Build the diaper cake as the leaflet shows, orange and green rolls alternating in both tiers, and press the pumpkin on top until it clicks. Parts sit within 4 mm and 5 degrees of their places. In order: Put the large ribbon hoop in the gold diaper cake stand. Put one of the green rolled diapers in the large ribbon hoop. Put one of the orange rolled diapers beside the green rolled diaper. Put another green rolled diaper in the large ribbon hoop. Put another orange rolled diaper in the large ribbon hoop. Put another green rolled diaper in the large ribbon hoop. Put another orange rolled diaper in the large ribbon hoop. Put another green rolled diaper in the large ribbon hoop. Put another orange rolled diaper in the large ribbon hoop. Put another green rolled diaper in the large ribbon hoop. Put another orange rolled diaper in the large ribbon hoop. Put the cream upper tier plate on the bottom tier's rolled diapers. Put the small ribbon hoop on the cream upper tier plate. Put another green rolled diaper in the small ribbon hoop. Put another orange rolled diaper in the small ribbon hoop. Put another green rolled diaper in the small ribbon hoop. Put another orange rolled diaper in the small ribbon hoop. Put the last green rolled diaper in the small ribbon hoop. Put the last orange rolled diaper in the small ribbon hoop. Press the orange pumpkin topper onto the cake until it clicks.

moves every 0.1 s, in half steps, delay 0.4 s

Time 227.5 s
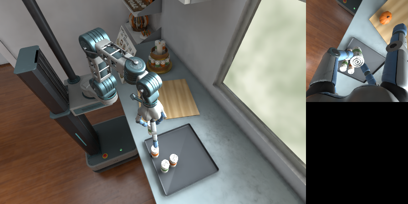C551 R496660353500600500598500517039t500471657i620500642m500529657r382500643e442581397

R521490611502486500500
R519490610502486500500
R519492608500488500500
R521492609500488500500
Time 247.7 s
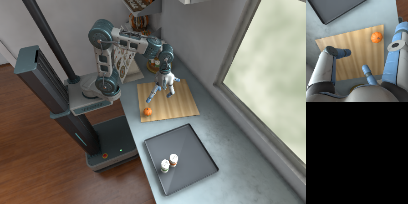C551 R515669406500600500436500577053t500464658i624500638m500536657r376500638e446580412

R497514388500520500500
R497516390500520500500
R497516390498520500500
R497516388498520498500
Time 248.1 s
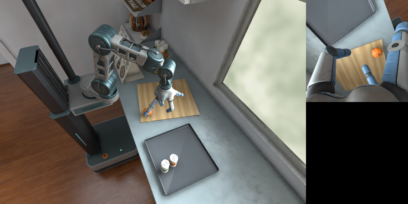C551 R514672383500600500448499586053t500464658i624500638m500536657r376500638e449582403

R495514388498520498500
R495514388498522500500
R497516390498522500500
R497516390498520500500
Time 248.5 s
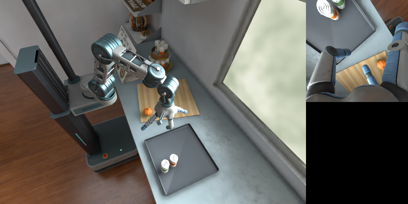C551 R514675359499600501461499592053t500464658i624500638m500536657r376500638e454585392

R495516390498520500500
R496514394498518498500
R498512413498516498500
R499508441498512500500
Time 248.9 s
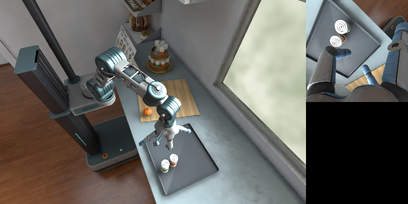C551 R513679332499600501478499597053t500464658i624500638m500536657r376500638e460594376

R501504468498506500500
hold
hold
hold
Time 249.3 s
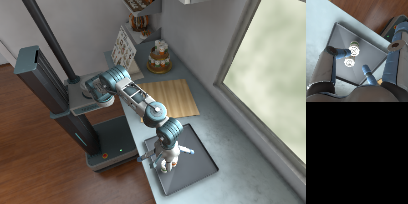C551 R512682315500600501488499599053t500464658i624500638m500536657r376500638e462603366

hold
R500500500
hold
hold
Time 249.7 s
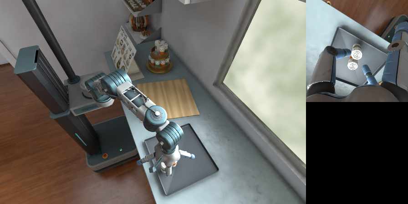C551 R512682312500600500490500600053t500464658i624500638m500536657r376500638e463606363

R500508500
R500520500
R500536500
R500544498t500506500m500494500
R500538498t500502500m500498500
R500526500t500502499i499500501m500497499r502500502
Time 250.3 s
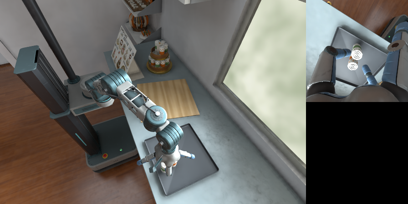C551 R513684312500600500490500599053t500464658i624500638m500536657r376500638e463606363

R500514502t500505500i500500499m500495500r501500500
Rt500505500m500496500
Ri501500499m500496500r499500499
Rt500505500m500496500
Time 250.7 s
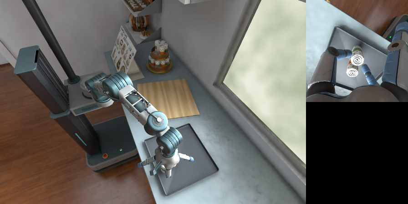C551 R513691312500600500490500599047t500467658i624500638m500533657r376500638e464608362

Rt500502499m500498499
R500492500t500501499i497500503r503500503
R500478500i495500504r504500504
R500452500i495500504r505500504
R500424500r502500502
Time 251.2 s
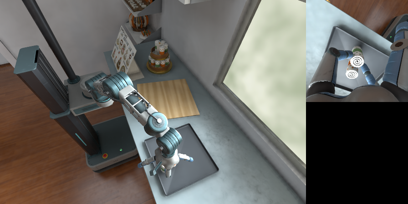C551 R513692312500600500490500599039t500472658i624500638m500529657r376500638e464608362

R500402500
R498394500i499500501r501500501
R498404512r501500500
R499426534r499500499
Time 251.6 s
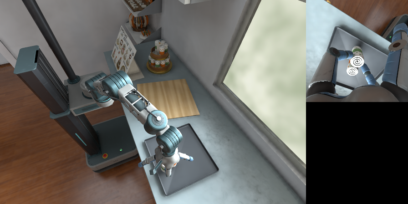C551 R513687312500600500490500599039t500472657i620500641m500530657r379500641e464607363

R498452562502498500500r501500500
R498474591502496500500
R495486607500496500500
R497492613500496500500
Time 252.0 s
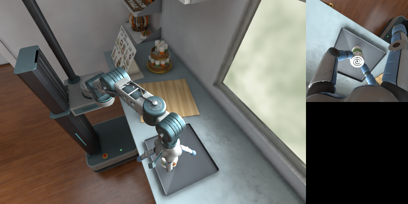C551 R512665313500600500490500600039t500472657i618500643m500529657r381500642e462602367

R497492613502496502500
R495492613502496502500
R494492613502496500500e464472559
R496490613502494500500
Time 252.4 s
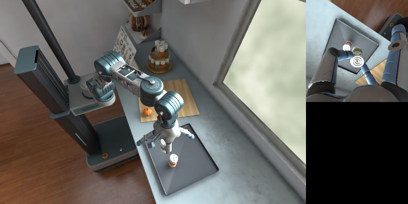C551 R512659333501600499488501599039t500472657i618500643m500529657r382500643e455589382

R495490611
R496492613502496502500
R497492613502494502500
R497490611
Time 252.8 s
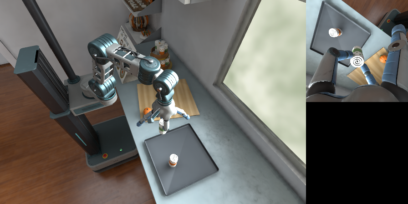C551 R511658354501600500485501599039t500472657i618500643m500529657r382500643e450584392

R497492611502496500500
R497492613500496500500
R497492613500494500500
R497492611
